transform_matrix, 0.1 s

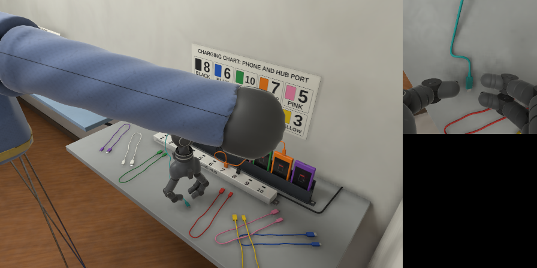R 537 -352 886, 0 -3 -100, 96 -28 1, 27, tips 0 -26 158, 15 24 160, -15 24 160. Base. Camera 39 -950 1661, 58 61 -54, 73 -69 1
matrix: 0.284 0.959 -0.002 0.537 0.958 -0.283 -0.032 -0.352 -0.031 0.007 -0.999 0.886; gripper: 0.027; thumb: 0.000 -0.026 0.158; index: 0.015 0.024 0.160; middle: -0.015 0.024 0.160
base: 0.000 0.000 0.000

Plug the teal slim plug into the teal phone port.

matrix: 0.283 0.959 0.002 0.537 0.959 -0.283 -0.032 -0.352 -0.030 0.011 -0.999 0.873
